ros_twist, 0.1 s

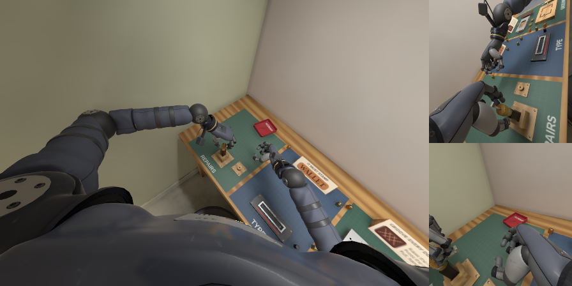R 460 -114 119, 23 69 -68, 95 -31 0, 11, tips 18 28 106, 17 65 108, 7 43 74, -10 41 66, -21 39 59. L 449 41 142, 0 0 -100, -13 99 1, 32, tips 15 -23 124, 24 -70 125, 6 -71 125, -10 -41 65, -22 -39 59. Base. Head 12 60. Camera 116 14 735, 49 10 -86, 21 -98 0

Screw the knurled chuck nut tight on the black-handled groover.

right_twist: {linear: {x: 0.000, y: 0.000, z: 0.000}, angular: {x: 0.00, y: 0.00, z: 0.00}}
right_gripper: {position: 0.011}
right_thumb: {thumb_x: 0.000, thumb_y: 0.000, thumb_z: 0.000}
right_index: {index_x: 0.000, index_y: 0.000, index_z: 0.000}
right_middle: {middle_x: 0.000, middle_y: 0.000, middle_z: 0.000}
right_ring: {ring_x: 0.000, ring_y: 0.000, ring_z: 0.000}
right_little: {little_x: 0.000, little_y: 0.000, little_z: 0.000}
left_twist: {linear: {x: 0.000, y: 0.000, z: 0.000}, angular: {x: 0.01, y: 0.02, z: 1.66}}
left_gripper: {position: 0.032}
left_thumb: {thumb_x: 0.000, thumb_y: 0.000, thumb_z: 0.000}
left_index: {index_x: 0.000, index_y: 0.000, index_z: 0.000}
left_middle: {middle_x: 0.000, middle_y: 0.000, middle_z: 0.000}
left_ring: {ring_x: 0.000, ring_y: 0.000, ring_z: 0.000}
left_little: {little_x: 0.000, little_y: 0.000, little_z: 0.000}
cmd_vel: {linear: {x: 0.000, y: 0.000}, angular: {z: 0.00}}
head: {pan: 0.00, tilt: 0.00}
